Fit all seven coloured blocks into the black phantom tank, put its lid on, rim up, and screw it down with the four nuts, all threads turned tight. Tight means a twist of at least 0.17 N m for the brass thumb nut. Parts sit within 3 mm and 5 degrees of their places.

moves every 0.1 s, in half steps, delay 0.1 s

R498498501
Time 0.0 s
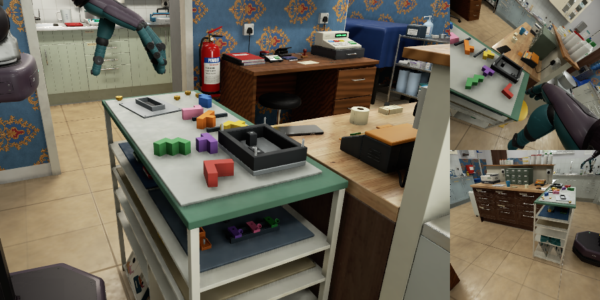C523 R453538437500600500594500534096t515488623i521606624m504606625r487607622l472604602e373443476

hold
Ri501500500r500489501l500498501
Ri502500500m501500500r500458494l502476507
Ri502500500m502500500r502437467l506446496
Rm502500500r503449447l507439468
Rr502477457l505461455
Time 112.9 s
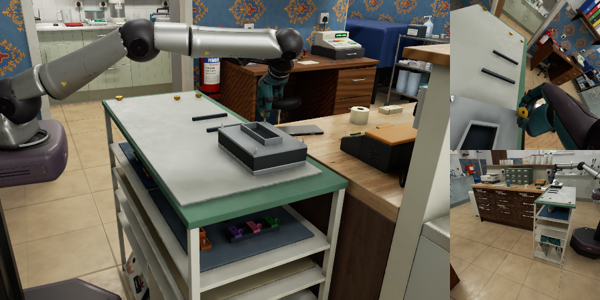C523 R530586520500600500485500599016t515531624i523562625m506562624r490543556l478542551e450531481

Rt503523492
hold
hold
R497502499
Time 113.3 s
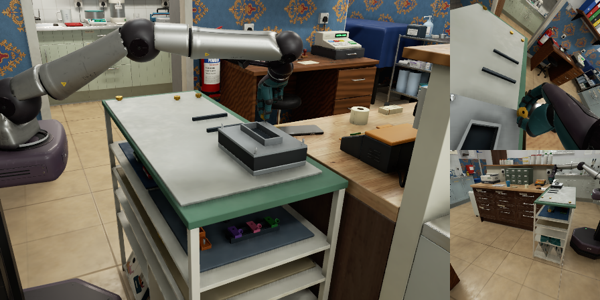C523 R530587520500600500485500599016t515531624i523562625m506562624r490543556l478542551e450531481

R497506499t503522492i498486495m500491496
R497508499
R497508499500504500500
R498506501500530500500
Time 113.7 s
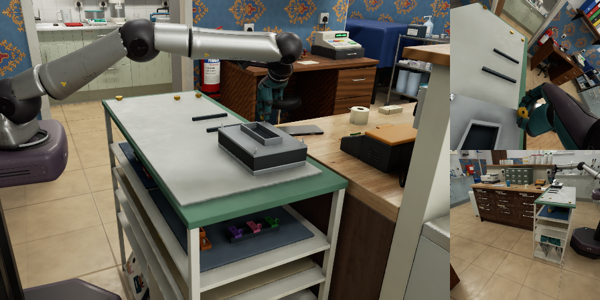C523 R530588520501600500485500599016t516531624i524562625m507562624r490543556l478542551e450531481

R497502499500560500500t503525491i497485495m499490496
R497500499500592500500t503527489i497484494m499489495
R497500499500610500500e420390517
R497500499500620500500
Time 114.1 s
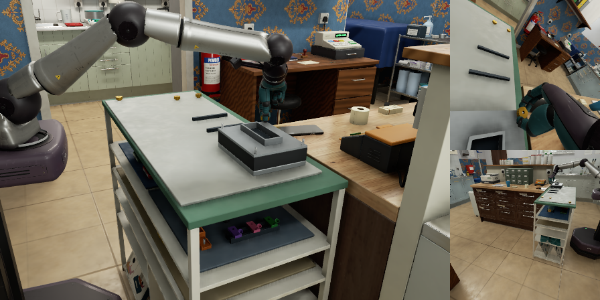C523 R530588520500600500523500597016t515531624i524562625m506561624r490543556l478542551e440515480

R496500500500624500500t503530487i497483493m500488495
R496500500499624498500t504533485i497481492m500486494
R497502499499620498500
R497502499499616498500t505532486m499486494
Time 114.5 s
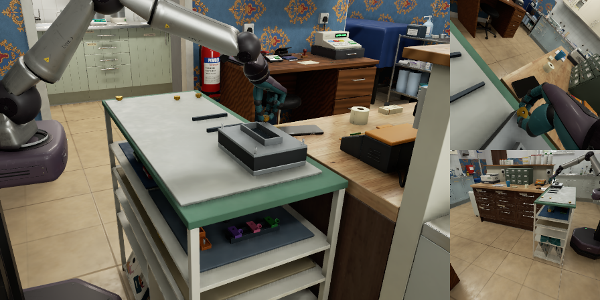C523 R530589520499600500583501556015t514531624i524561625m507562624r490543556l478542551e427502494

R498502501499614498500t505530487i496483493
R498500501499616498500t505529488m499487494e453550681
R498500501497620499500t505527489i496484494m499488495
R498498501497624499500m499489495
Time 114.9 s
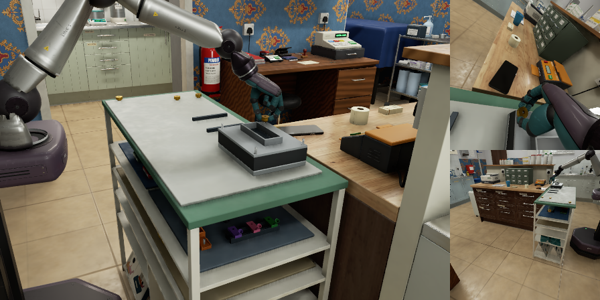C523 R530589520499600502599501489016t515531624i524561625m506562624r490543556l478542551e419508522

R499498503496624500500i497484494
R501498502496626500500
R501498502496626500500
R500498500498618501500
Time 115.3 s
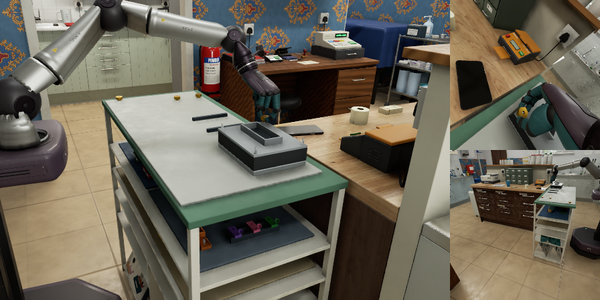C523 R530588520500600501564501424016t515531624i524561625m505561624r490543556l478542551e423528538

R500498500498606501500
R497498499498576501500
Rt505526490i497486495
R497498499499494503500t503513496i499493498m500494498
